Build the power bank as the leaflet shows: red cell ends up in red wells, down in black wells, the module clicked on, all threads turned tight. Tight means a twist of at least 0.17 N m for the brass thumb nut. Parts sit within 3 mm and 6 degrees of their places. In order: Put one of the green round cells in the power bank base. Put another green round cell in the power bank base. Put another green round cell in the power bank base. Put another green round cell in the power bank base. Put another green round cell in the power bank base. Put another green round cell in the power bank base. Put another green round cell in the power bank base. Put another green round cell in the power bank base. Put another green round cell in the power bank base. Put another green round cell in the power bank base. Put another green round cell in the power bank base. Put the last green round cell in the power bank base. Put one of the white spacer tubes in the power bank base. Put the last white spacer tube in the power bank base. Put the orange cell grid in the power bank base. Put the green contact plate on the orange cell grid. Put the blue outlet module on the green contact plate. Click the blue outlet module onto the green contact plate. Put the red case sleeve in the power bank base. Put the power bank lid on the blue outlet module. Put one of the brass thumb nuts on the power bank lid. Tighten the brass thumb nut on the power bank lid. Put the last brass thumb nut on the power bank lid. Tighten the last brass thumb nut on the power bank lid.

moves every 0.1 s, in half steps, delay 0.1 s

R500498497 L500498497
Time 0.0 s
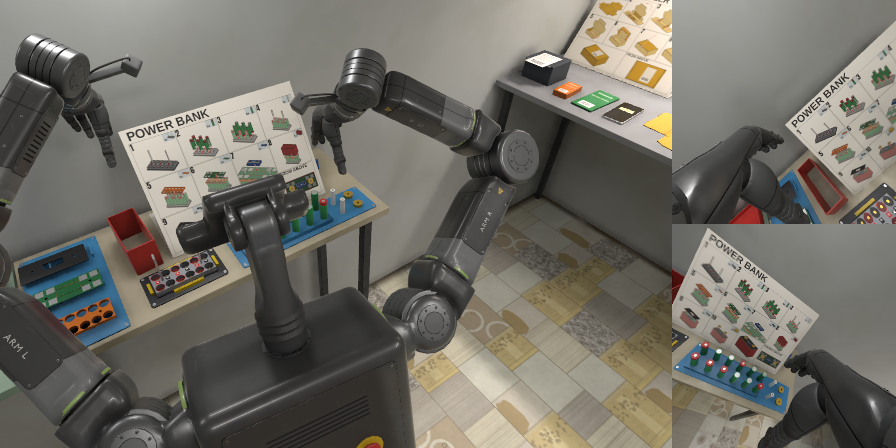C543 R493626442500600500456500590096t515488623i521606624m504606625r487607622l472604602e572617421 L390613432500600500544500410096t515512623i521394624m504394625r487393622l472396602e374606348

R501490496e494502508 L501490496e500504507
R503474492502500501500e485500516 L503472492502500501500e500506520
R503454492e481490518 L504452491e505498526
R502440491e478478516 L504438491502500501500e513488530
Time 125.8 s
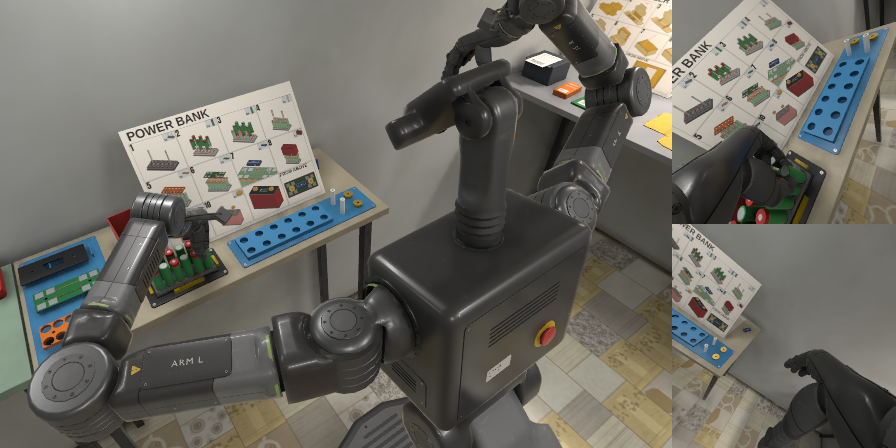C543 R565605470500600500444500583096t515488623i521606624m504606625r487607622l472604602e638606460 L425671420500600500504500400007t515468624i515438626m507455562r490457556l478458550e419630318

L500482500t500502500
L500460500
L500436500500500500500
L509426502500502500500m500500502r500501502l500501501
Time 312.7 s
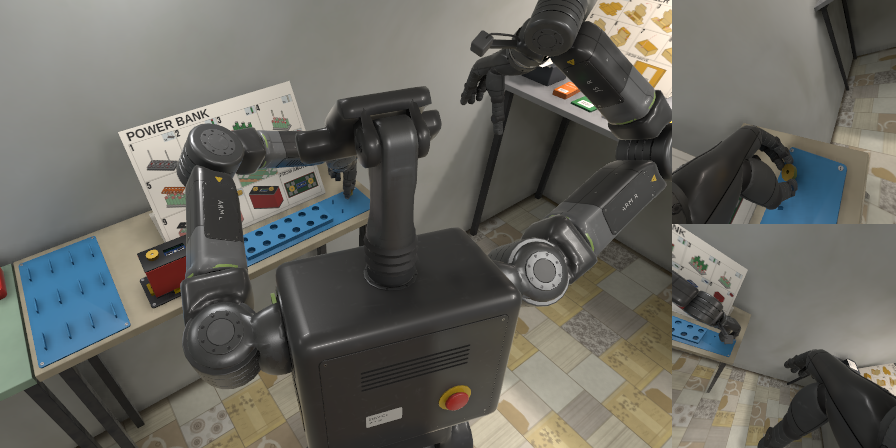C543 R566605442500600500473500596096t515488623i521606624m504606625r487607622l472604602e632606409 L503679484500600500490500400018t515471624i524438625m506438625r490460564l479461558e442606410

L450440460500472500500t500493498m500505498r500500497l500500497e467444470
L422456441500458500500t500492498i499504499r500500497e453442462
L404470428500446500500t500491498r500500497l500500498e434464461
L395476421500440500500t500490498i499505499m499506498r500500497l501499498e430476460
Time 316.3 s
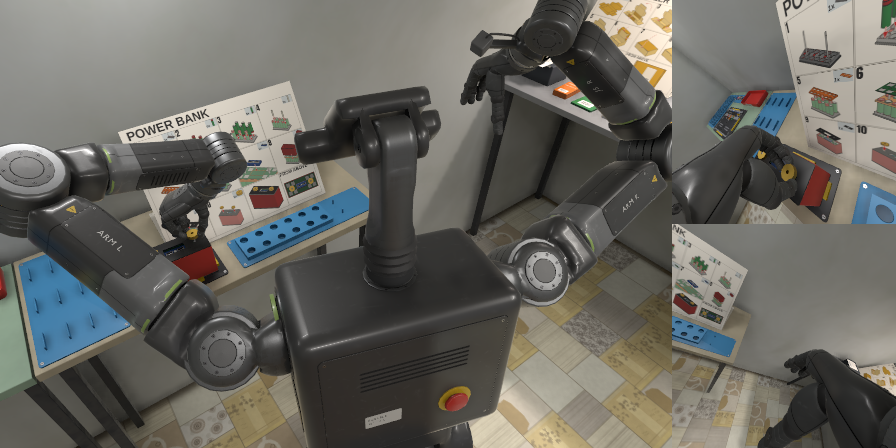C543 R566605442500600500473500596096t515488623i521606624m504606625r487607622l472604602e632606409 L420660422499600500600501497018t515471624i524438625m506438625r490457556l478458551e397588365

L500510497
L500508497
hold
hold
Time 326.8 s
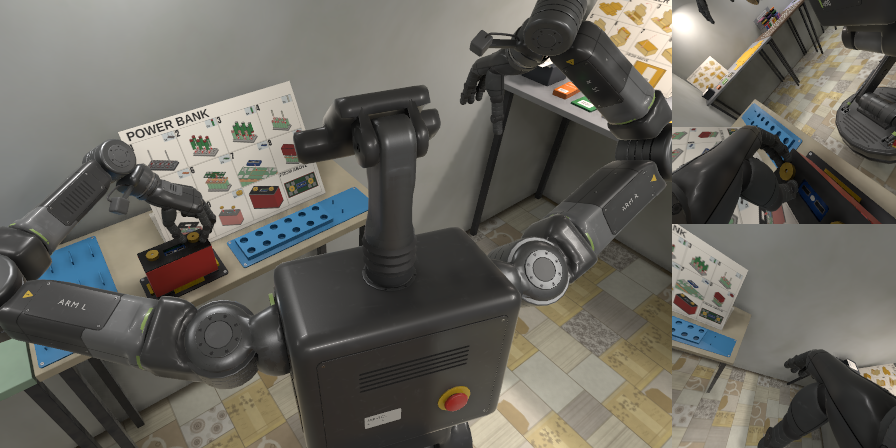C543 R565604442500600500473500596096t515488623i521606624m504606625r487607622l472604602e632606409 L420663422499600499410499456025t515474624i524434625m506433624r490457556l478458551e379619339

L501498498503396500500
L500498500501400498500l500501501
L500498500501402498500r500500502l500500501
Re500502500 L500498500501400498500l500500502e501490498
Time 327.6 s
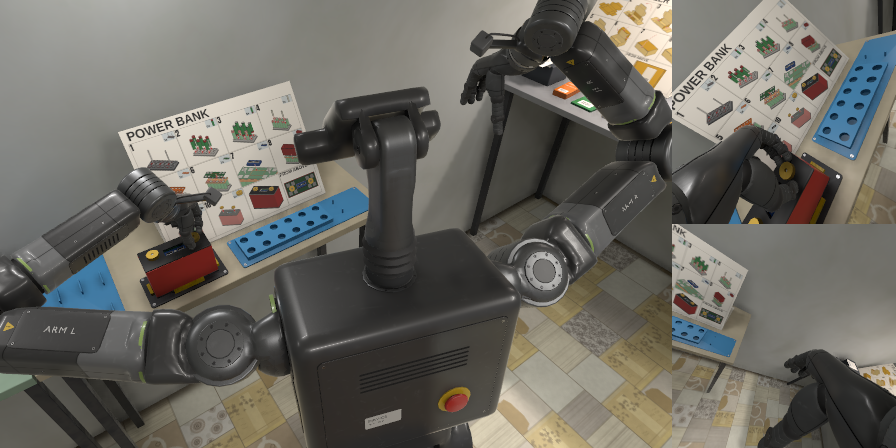C543 R565604442500600500473500596096t515488623i521606624m504606625r487607622l472604602e632606409 L420663422500600500526500403027t515474624i524432625m506432625r490458560l478459554e379617336

L500498500502382501500r500501503
L500498500499380502500r500501503e537442623
L500498500497378500500r500501503l500500502e549442622
L503500500497382500500r500500502e561428606
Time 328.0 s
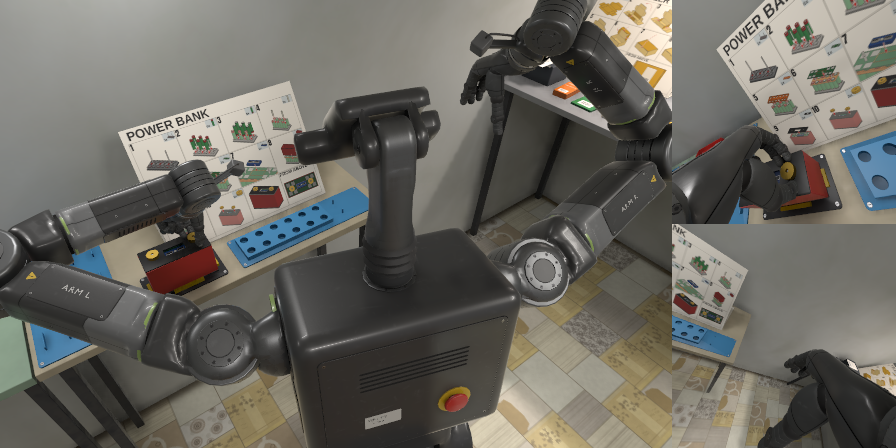C543 R565604442500600500473500596096t515488623i521606624m504606625r487607622l472604602e632606409 L420663422500600501587500451027t515474624i524432625m506432625r490460563l478459556e385606358

L501498498499414502500m500499500r500500502e550442570
L500496497499458502500l500501501
Lr500500501
L498500496500498500500m500500501l500501501
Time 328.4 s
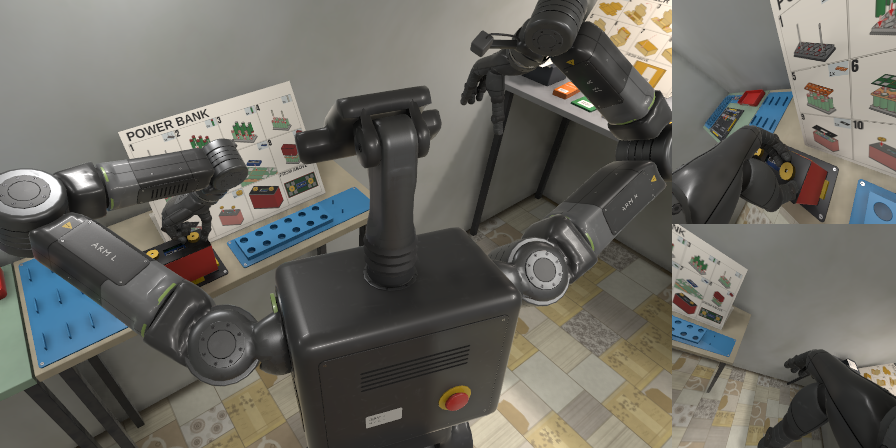C543 R566605442500600500473500596096t515488623i521606624m504606625r487607622l472604602e632606409 L421663422500600500600500497027t515474624i524432625m506432625r490460565l478460558e392599367

hold
Ll501500501
Lt500496500i500503500m500504500l501501501
Li500504500m500505500
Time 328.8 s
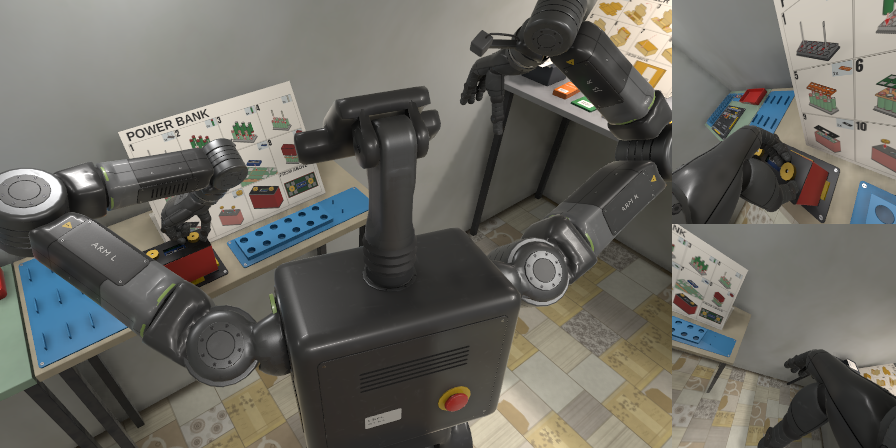C543 R565605442500600500473500596096t515488623i521606624m504606625r487607622l472604602e632606409 L420663422499600500600501497027t515474624i524432625m506432625r490460566l479460559e392599367

Lt500496500m500505500
Lt500501500i500504500m500503500
L498498499500518500500t500491498i499502499m500504498
L498498499498560499500t502475491i498510497m499511495r500500497l500499498e476506452
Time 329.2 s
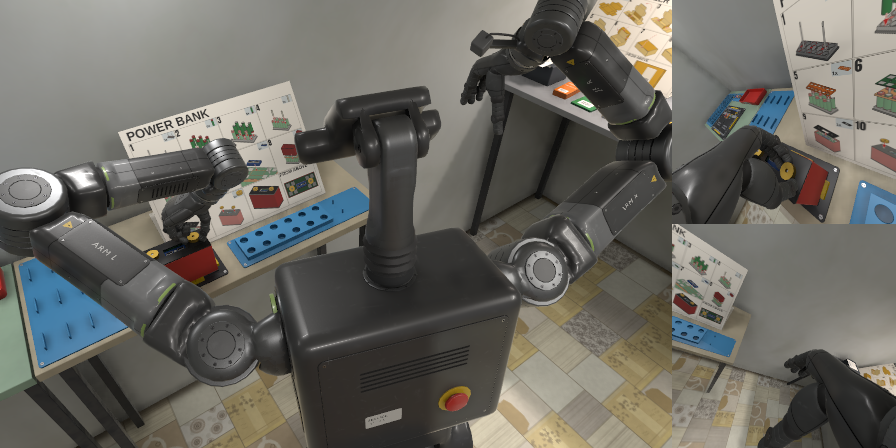C543 R566605442500600500473500596096t515488623i521606624m504606625r487607622l472604602e632606409 L420663422499600500600501496021t515472624i524436625m506437626r490460566l479461559e391599367

L500498497498598499500t504462482i497516493m499517491
L500498497500618500500t504464483i498516494m499516492r500500497l501500497
L498498499503618500500t503470487i498516495m500514494r500500497l501499498e453558382
L498496499501616498500t501478492i499512496m500510496r500500497l501499498
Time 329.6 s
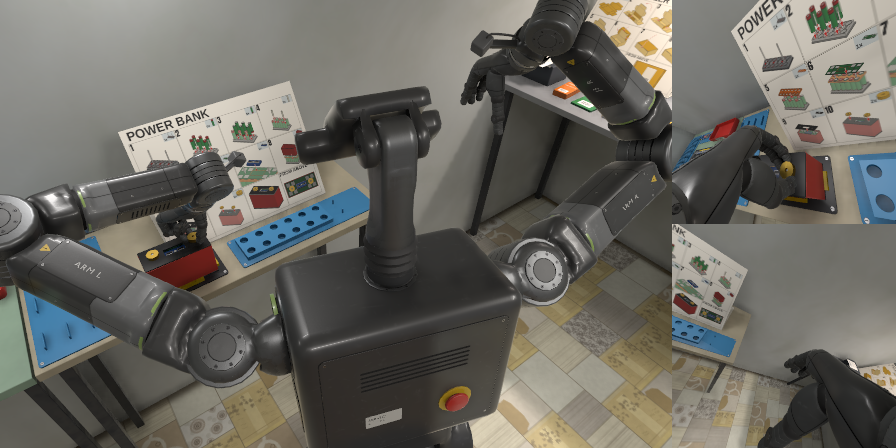C543 R565604442500600500473500596096t515488623i521606624m504606625r487607622l472604602e632607410 L420664422500600499577500436015t516468623i523436625m505439624r490460563l479461557e383606348

L500498500500612500500m500509496r500500497l500500498
L502498501500606500500t500482494i499509497m500508497r500500497l500500498
L502498501502600501500t500484495i499508498m500506498l500500498
L503498500502596501500r500499497l500499498e497526460
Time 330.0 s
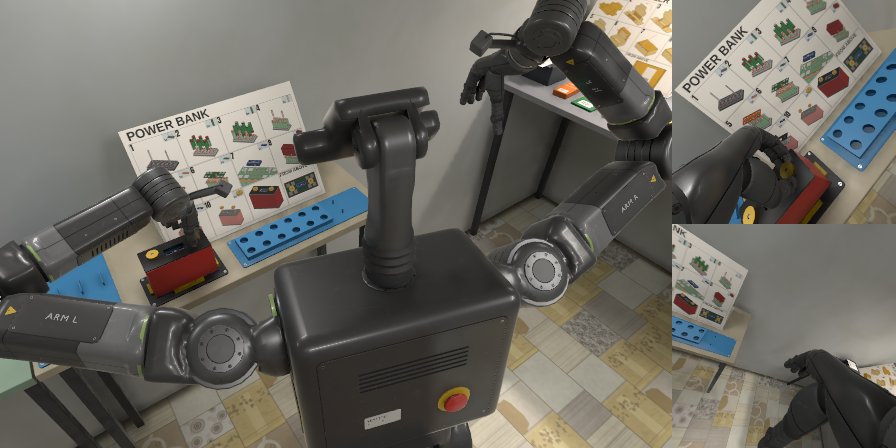C543 R565604442500600500473500596096t515488623i521606624m504606625r487607622l472604602e632607409 L420663422500600499514499401016t516469624i523437625m506439625r491460559l479460554e379618331

L501498498500596500500t500483494m500507497l500499498
L500498500500594500500
L502498501500596500500t500484495r499499499l500499499
L503498500500600500500t501482494i499509497l500499499e498502543
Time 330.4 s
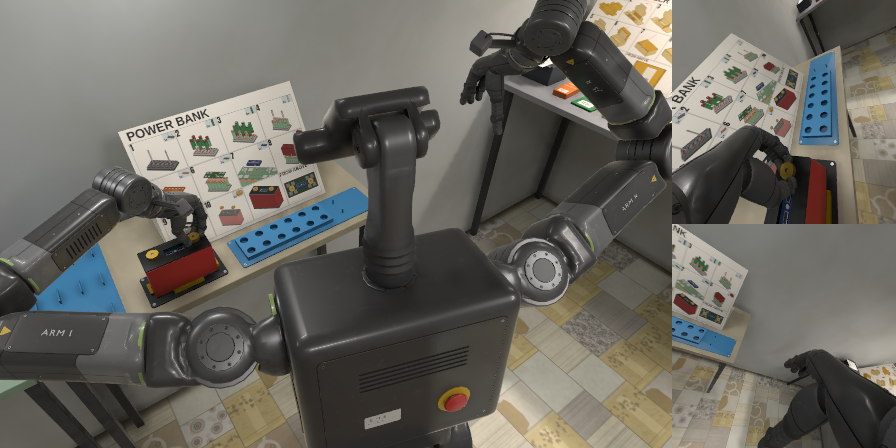C543 R565604442500600500473500596096t515488623i521606624m504606625r487607622l472604602e632606409 L420663422499600500451499413016t515469624i523437625m506438625r491459557l479459552e379619331

Re501500498 L503498500500608500500
L503498500500616500500m500508497r500498499
L504498498500620500500t500483494m500507497
L504498498498622499500t500481493i498509497m500508496
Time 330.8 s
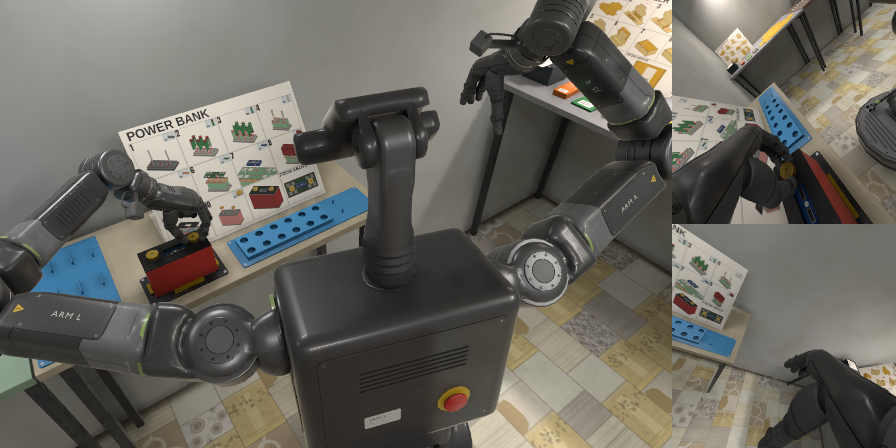C543 R565604442500600500473500596096t515488623i521606624m504606625r487607622l472604602e632606409 L420663422499600500405499469016t515469624i524437625m506439625r490458556l478458551e380617346

L502498497498622499500
L502498497500622500500m500508497e535482604
L502496497500594500500t500491498i500504499m500504499
L502496497499548502500t500501500i501500500m500500501
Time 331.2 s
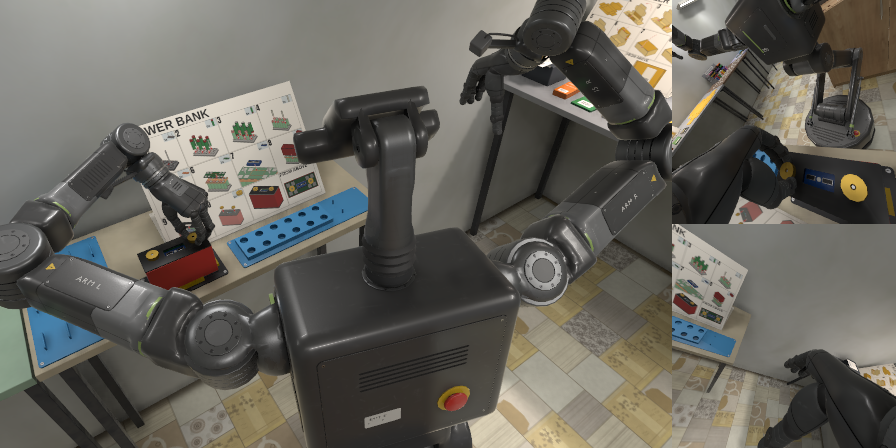C543 R565604442500600500473500596096t515488623i521606624m504606625r487607622l472604602e632606409 L420663422500600500412500548016t515469624i523437625m506439625r490457556l478458551e386615365

Lt500501500i500499500m500499500
Lt500501500i500498500m500498500
L500498497502470501500t500501500i500497500m500497500
L498500499502426501500t500502500i500497500m500497500e476504439
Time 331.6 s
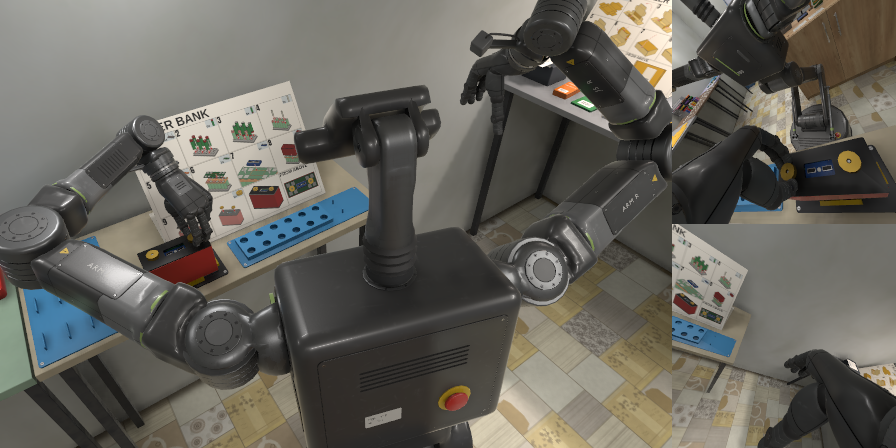C543 R565604442500600500473500596096t515488623i521606624m504606625r487607622l472604602e632606409 L421663422500600500418500557021t515472624i523435625m506437625r490457556l478458551e386615365

L497500498502392501500i500499500
L498498496500380500500t500501499e470510397
L500498497501378498500m500499500
L501498498503378500500m500498500
